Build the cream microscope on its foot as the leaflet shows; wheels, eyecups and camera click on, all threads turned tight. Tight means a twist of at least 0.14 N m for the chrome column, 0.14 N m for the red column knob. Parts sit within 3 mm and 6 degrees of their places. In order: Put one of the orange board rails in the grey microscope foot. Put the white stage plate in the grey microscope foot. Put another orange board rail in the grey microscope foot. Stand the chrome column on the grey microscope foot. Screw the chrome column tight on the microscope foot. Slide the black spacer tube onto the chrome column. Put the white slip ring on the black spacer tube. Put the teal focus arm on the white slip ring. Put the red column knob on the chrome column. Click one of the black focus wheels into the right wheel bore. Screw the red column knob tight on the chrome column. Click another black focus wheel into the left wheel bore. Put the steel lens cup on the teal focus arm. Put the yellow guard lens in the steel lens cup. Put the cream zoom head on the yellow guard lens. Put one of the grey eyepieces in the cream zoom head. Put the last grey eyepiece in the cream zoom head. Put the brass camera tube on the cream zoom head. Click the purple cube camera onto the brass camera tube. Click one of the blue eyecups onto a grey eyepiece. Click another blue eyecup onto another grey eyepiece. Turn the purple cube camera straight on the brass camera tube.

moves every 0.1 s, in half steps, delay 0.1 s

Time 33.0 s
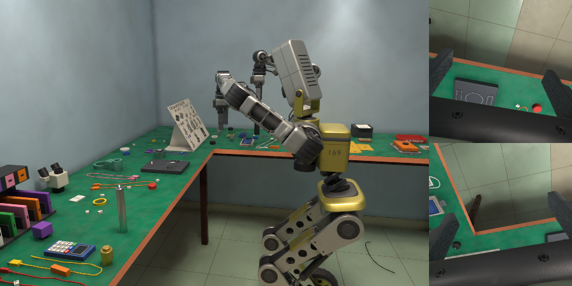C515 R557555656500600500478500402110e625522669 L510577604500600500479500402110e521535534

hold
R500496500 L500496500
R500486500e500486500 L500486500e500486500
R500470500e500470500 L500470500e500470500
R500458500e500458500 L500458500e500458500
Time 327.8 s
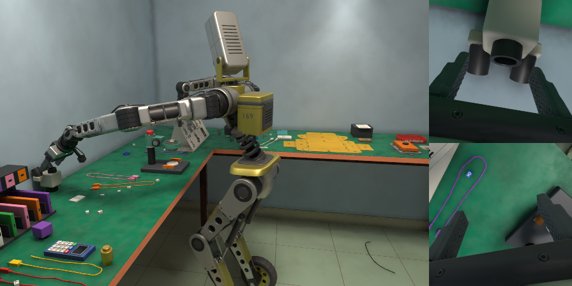C515 R459594676500600500560500420086e516534720 L325606565433571522468499405074e426549521

L557502485499502497500
L579526479499502497500
L585538480499502497500
L573536482
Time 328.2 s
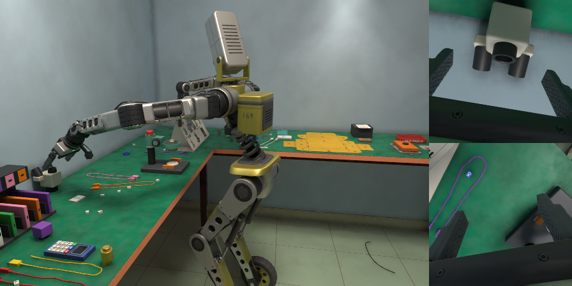C515 R459594676500600500561500420086e516534720 L339608562434572523467500406110e434548509

L550524490499500497500
L524512495
hold
hold
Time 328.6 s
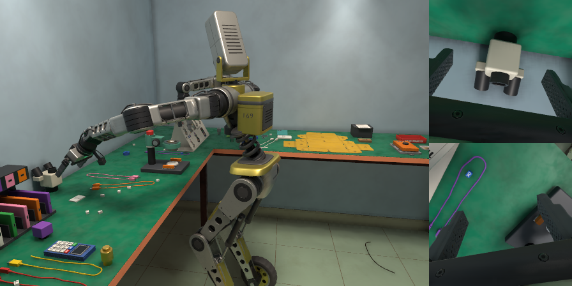C515 R459594676500600500560500420086e516534720 L348612560435573522467500406110e437548505

hold
hold
L466494506497498489464
L435486513492496477500
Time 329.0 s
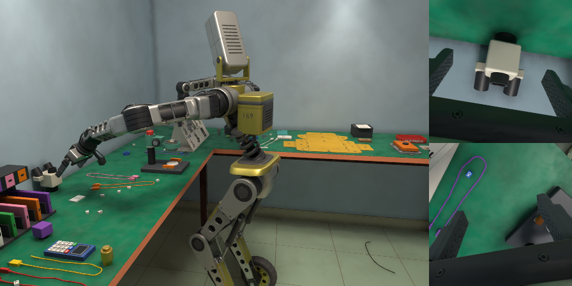C515 R459593676500600500561500420086e516534720 L345611560437575521468500405108e435548507

L429484519492496474500
L438488515492496477500
L443490511493496480500
L455508511495498485500
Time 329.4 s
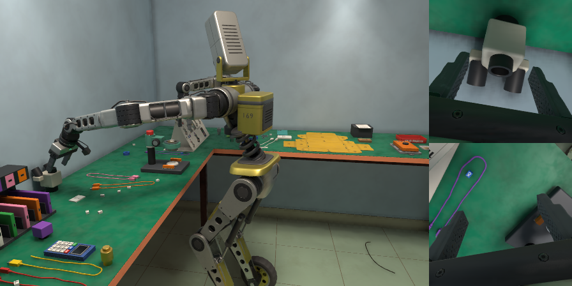C515 R459594676500600500560500420086e516534720 L331608563451586516470500405074e423548527

L468530507496498491500
L484548500
L494554499
L497556498
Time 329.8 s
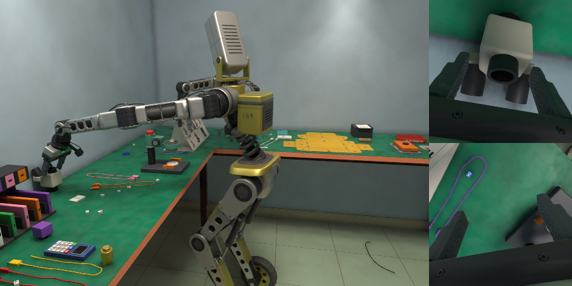C515 R459594676500600500561500420086e516534720 L327617564455588514471500404074e420554539

L498554499
L500548500
L501536498500500500500
L498522499
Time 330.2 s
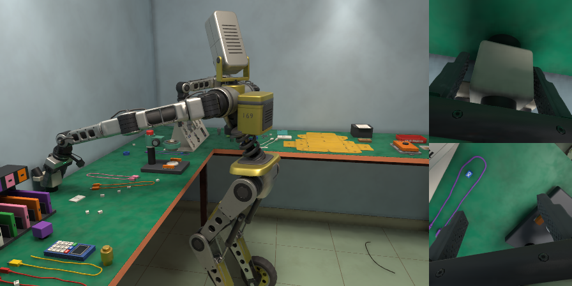C515 R459594676500600500561500420086e516534720 L327627564455588514471500404074e420560543

hold
hold
L501498498500500500460
L501498498500500500460
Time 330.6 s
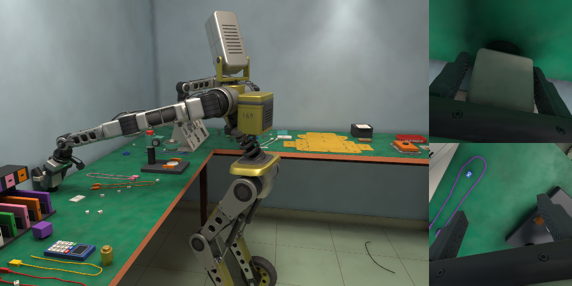C515 R459594676500600500560500420086e516534720 L327628564455588514471500404072e420561544

L500500500500500500460
L499500502500500500490
L500500500500500500490
L500500500500500500490
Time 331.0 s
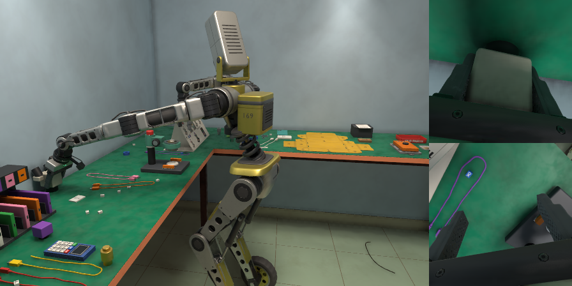C515 R459594676500600500560500420086e516534720 L327628564455588514471500404058e420561544

hold
hold
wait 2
L499500502500500500516
hold
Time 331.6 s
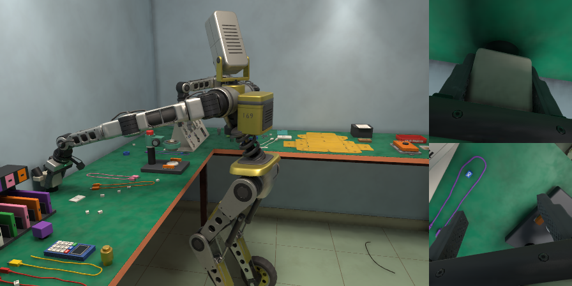C515 R459594676500600500560500420086e516534720 L327628564455588514471500404074e420561544

L500500500
hold
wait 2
L500492500
L500468500
